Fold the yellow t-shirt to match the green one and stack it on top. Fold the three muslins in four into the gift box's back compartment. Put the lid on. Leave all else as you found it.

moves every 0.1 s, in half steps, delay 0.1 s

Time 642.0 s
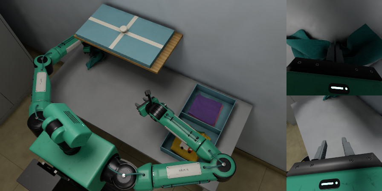C559 R470807420453562563580500560043e559770318 L375862552500600501506499600002e330785472

hold
hold
hold
hold
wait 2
L497492490503502501500
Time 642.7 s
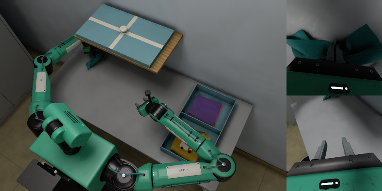C559 R470807420453562563580500560043e559770318 L375862552500600501507499600002e330785472

L496480481505502501500
L497472467507506500500
L495472452506510499500
R500498496 L491478438506512499500
R501498497501498502500 L489486430506512499500
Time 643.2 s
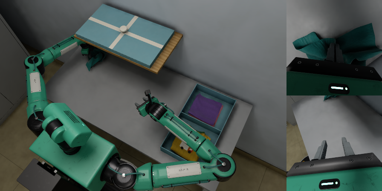C559 R470807420453562563580500560043e559770318 L374857544500600506512494599002e319781469

R502498496 L490492423506514499500
R502498496503498501500 L490492423504514500500
R501496495 L491490422504514500500e446490471
R501496495 L493490421504514500500e452486473
R503496494501498502500 L499488422503518501500e460492475
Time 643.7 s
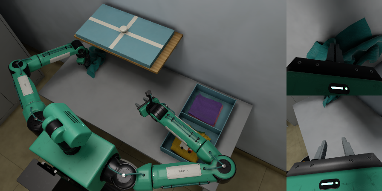C559 R471807420451561563579500561043e559771316 L371855523502599512524488596002e301778460

R503496494503496501500 L503484426500522500500
R506496494503496501500 L506478427500524500500
R505494493502496503500 L508474426497528499500
R507492492 L511468424497530499500
R508492490503496501500 L514466425497528499500
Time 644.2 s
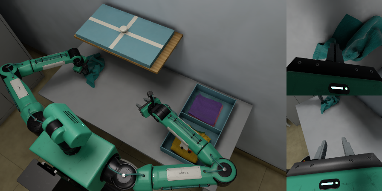C559 R472806419448559562577500564043e559772313 L372850503505599512545487588002e290777453

R510492489504496502500 L516464428497528499500
R510492489504496502500 L518462432496530500500
R508490490503496501500 L522460439496530500500
R507490492501496502500 L523462445497528499500
R508492493502496503500 L525464451500530500500
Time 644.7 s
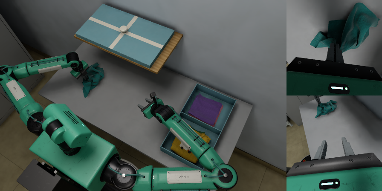C559 R474804416445557562575500567043e559773308 L378840485507599508568489573002e286775449

R507492492504496502500 L527462459500530500500
R507492492 L527462463500530500500e513484511
R507492492501496502500 L524464463500530500500
R507492492502496503500 L525462464502530499500
R505492493504496502500 L525460464500530500500
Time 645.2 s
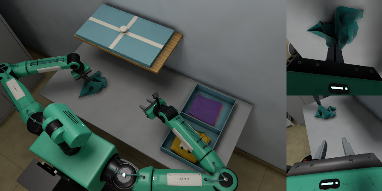C559 R476802415442554560572500569043e559774304 L384830475509599506585489551002e288772451

R505492493504496502500 L526460466500530500500
R507492492502496503500 L527462468500530500500
R507492492502496503500 L526460469502530499500
R505492493 L526460469502528499500
R505492493503496501500 L526460469500530500500
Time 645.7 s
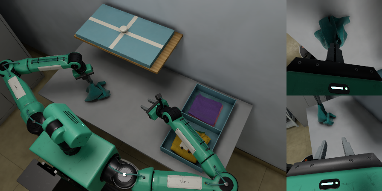C559 R478800413438551560570501572043e559775301 L392820466511599505596488525002e292769454

R506492494504496502500 L528460472500530500500
R506492494504496502500 L528460472502530499500e528478516
R505492493501496502500 L528460472502530499500e530474515
R502492492501496502500 L529458471502530499500
R503492494504496502500 L529460471500530500500
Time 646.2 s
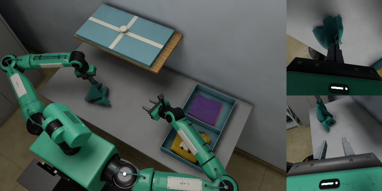C559 R480798412435549558567500574043e559776298 L399809459512599503599488497002e299764458

R505492493504496502500 L531460473500530500500
R505492493 L529460474502530499500
R503492494501498502500 L531458473502528496500
R503490494502496503500 L529458471502528496500
R503490494502496503500 L532458472501530497500
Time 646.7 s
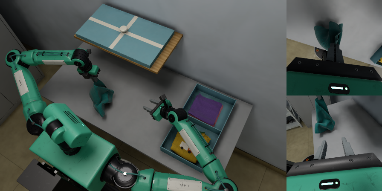C559 R481797410432546557565500576043e558777296 L408798451514599501594487470002e308759463

R503492494501496502500 L532458472501530497500e538474510
R503492494501496502500 L532458472501530497500
R503490494 L531458473502530496500
R503492494503498501500 L532458475502530496500
R503492494504496502500 L533458474502528496500
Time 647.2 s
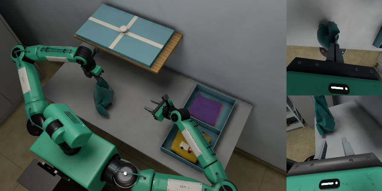C559 R482794409430544556562500578043e558778294 L417787444516599498582486444002e318752465

R503492494502496503500 L533458474501528497500
R502492496501496502500 L532460475501530497500
R502492496501496502500e500494500 L531460477502530496500e540478505
R500492496 L532462475502530496500e539476503
R499492494503498501500 L532462475501530495500
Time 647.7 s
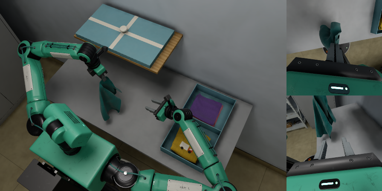C559 R484793408427542554559500580043e558778293 L426777438518598495563485424002e329747467

R499496494 L531464477501530495500
R500496496501498502500 L533466481501528495500
R501494497501498502500 L533468481501528495500
R501494497 L530468480501530495500
R500496496501498502500 L530468480501530495500
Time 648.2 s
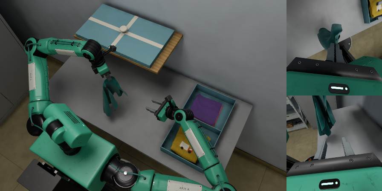C559 R484792407425540553558500581043e558778291 L436767432520598491539484409002e340743468

R498496497 L529470483501528495500e537490499
R499496498 L528472484500526493500e531490498
L522478487501520495500
R496498498 L515486489501514497500
R496498498 L506492494499508498500
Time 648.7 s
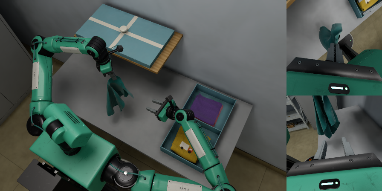C559 R484791407425539553557500582043e558778291 L443761428522597488517484403002e350740468

hold
hold
hold
hold
R497498499 L496500500
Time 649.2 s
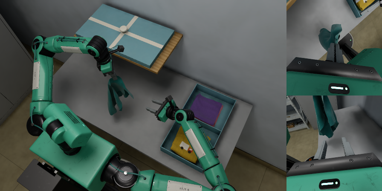C559 R484791407425539553557500582043e558778291 L444760428522597487514483402002e351740468

R496498500 L493500500
hold
hold
L497498499
hold
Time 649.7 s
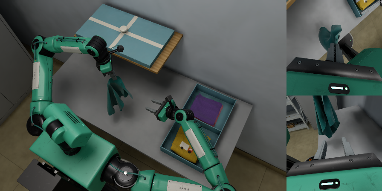C559 R484791407425539553557500582043e558778291 L443760428522597487514483402002e351741468

hold
hold
hold
hold
hold
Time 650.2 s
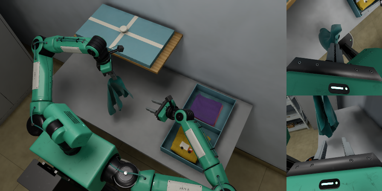C559 R484791407425539553557500582043e558778291 L444760428522597487514483402002e351741468

hold
hold
hold
hold
hold
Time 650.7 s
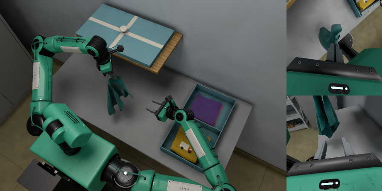C559 R484791407425539553557500582043e558778291 L444760428522597487514483402002e351741468

hold
hold
hold
hold
hold
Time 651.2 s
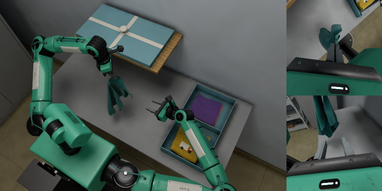C559 R484791407425539553557500582043e558778291 L444760428522597487514483402002e351741468

hold
hold
hold
hold
hold
hold
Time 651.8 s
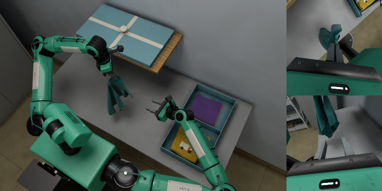C559 R484791407425539553557500582043e558778291 L444760428522597487514483402002e351741468

hold
R489494502500500500503
R481488507500500500505
R471482510
R463478512500498500503
R460476514
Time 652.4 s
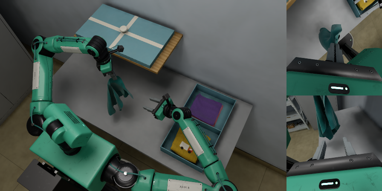C559 R480789408425539553557500582051e558778294 L444760428522597487514483402002e351741468

R458476515500500500503
R458476515
R461478513e503484537
R469480511e502484531
R476486507e501490525
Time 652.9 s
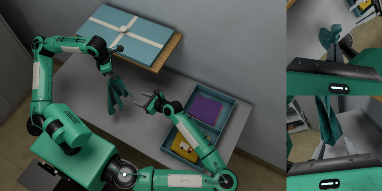C559 R470783413424539552557500582054e559775305 L443760428522597487514483402002e351741468

R486492504e503498512
R495496499503500501500e499500505
hold
R499500498500500500500
R497498499500500500497
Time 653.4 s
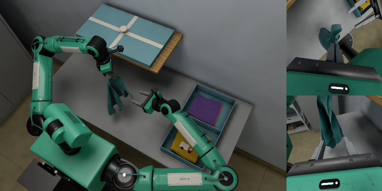C559 R468782413424539553557500582054e559773307 L444760428522597487514483402002e351741468

R491498496499504498500
R483498491499508498492
R475496489499514498500
R470498488497516499491
R468498489496518498500
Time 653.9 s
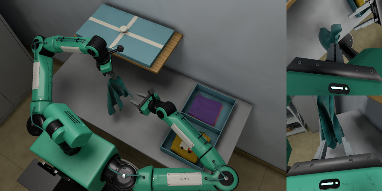C559 R464782412429540558563500578035e559770307 L444760428522597487514483402002e351741468

R469500495498520497491
R471500503498520497500
R472500507497516499496e491456533
R473504513e493468539
R475510517500504500500
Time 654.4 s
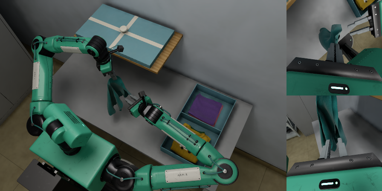C559 R457782412439542567575500567021e558758311 L443760428522597487514483402002e351741468

R480512521
R482512520
R490510518
R494506513500500500497
R497502506
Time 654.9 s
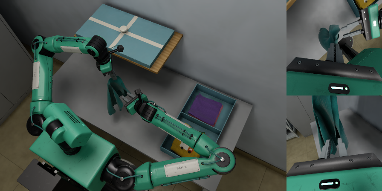C559 R453785418440542568575501566019e557757321 L443760428522597487514483402002e351741468

hold
hold
hold
hold
hold
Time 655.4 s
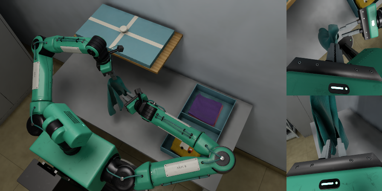C559 R453785419440542568575501566018e557758322 L443760428522597487514483402002e351741468

hold
hold
R496502505
R494504510501500497500
R493504511
R492504510
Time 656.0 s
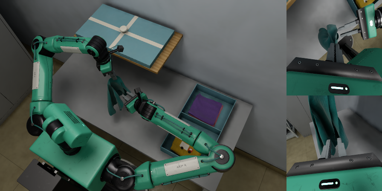C559 R453786420441543568575500566018e557758324 L443760428522597487514483402002e351741468

R489502509
R489502509
hold
hold
hold
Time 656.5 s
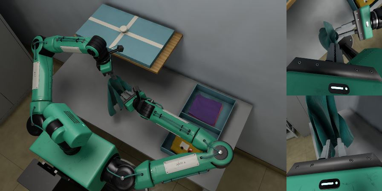C559 R451787423441543568575500566018e556759328 L443760428522597487514483402002e351741468

hold
hold
R497498499500500500497
hold
hold
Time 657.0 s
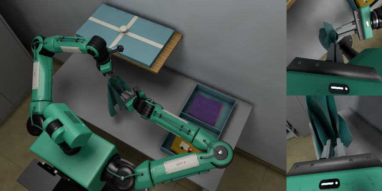C559 R451787423441543568575500566015e556759328 L443760428522597487514483402002e351741468

R496498498500500500485
hold
R499500498
R499500498
hold
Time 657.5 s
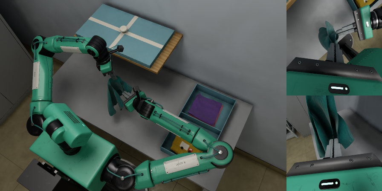C559 R451787423441543568575500566002e556759328 L443760428522597487514483402002e351741468

hold
hold
hold
hold
hold
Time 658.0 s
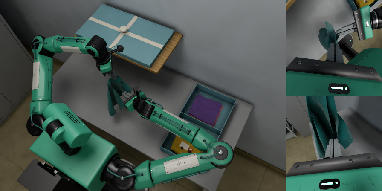C559 R451787423441543568575500566002e556759328 L443760428522597487514483402002e351741468

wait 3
R493494500499498498500 L488498500500496500500
R487490501498494497500 L477496504498492501500
R478486501497492495500 L461496509497486502500
R471482503494490494500 L451496512497480502500
R467480503493488492500 L447496512495478503500e447504496
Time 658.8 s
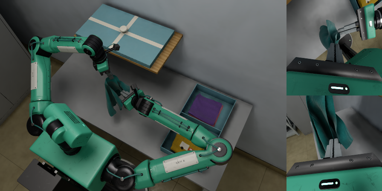C559 R448785423439546565572499569002e555755330 L438760430522597487522482404002e346741468

R466480501493488492500 L444498512495478503500e443504494
R465480500492488491500 L443498510495478503500e440508493
R463478501489488490500e478468541 L443498510496478505500
R463474501488490488500e473462541 L442500508496478505500
R461472500489490485500e469462546 L442502508495476503500
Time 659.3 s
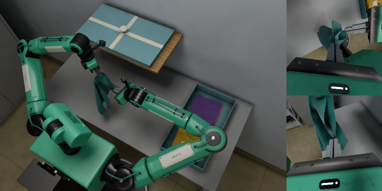C559 R439779424437556553564500577002e550745340 L423760433522597487542479412002e331742466

R459472496491490484500e464462546 L443502506493476504500
R458476495488490484500 L443504506493476504500
R458478495488490484500 L445506505495476503500
R459484496489490485500 L446508503495478503500
R459490496489492485500 L448510502496480505500
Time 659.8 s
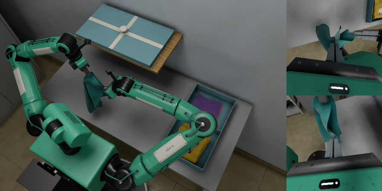C559 R428773424442570541557499582002e540734352 L408761435523596487561475425002e315747462

R461498497490494487500 L453512502498480504500
R461502497492494486500 L454520501498480501500
R463504496493496488500e454470536 L456528500498480501500e445524474
R464508498493498488500 L458532499498482501500
R467512496493498488500 L464534498498484501500
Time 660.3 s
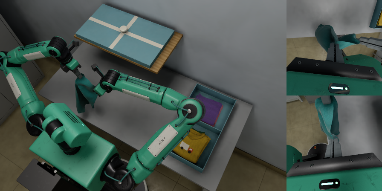C559 R417773424449580531553500585002e528727363 L395767437523597489575475438002e300753457

R475512496495498491500 L474530499498488501500
R483508498496498493500 L483522498500490500500
R494504497 L491510496
R498500497
hold
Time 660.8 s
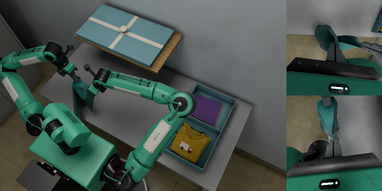C559 R412776424454585527551500586002e520723369 L389774437524596490580474446002e292758452

hold
hold
hold
R501498495 L502498496
L504498495
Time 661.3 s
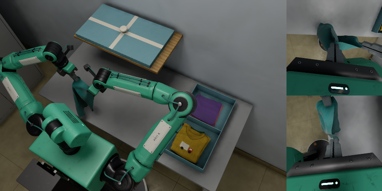C559 R412776424454585527551500586002e520723369 L389773437524596490580474445002e291758452

R502498496
hold
L501498497
hold
hold
